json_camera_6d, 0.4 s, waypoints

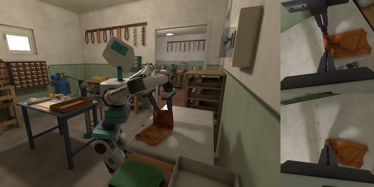R 222 133 1024, 15 92 36, -61 37 -70, 5. L 124 112 1101, 43 90 10, -61 37 -70, 4. Base. Camera 1388, -1 -97 -24
{"right": {"position": [0.222, 0.133, 1.024], "rotation": [0.779, 0.112, -0.617, -0.609, 0.368, -0.702], "gripper": 0.005}, "left": {"position": [0.124, 0.112, 1.101], "rotation": [0.665, -0.242, -0.706, -0.610, 0.369, -0.701], "gripper": 0.004}, "base": [0.000, 0.000, 0.000]}

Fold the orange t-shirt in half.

{"right": {"position": [0.228, 0.131, 1.036], "rotation": [0.794, 0.108, -0.598, -0.590, 0.372, -0.716], "gripper": 0.007}, "left": {"position": [0.127, 0.110, 1.110], "rotation": [0.681, -0.246, -0.690, -0.591, 0.372, -0.716], "gripper": 0.006}, "base": [0.000, 0.000, -0.036]}
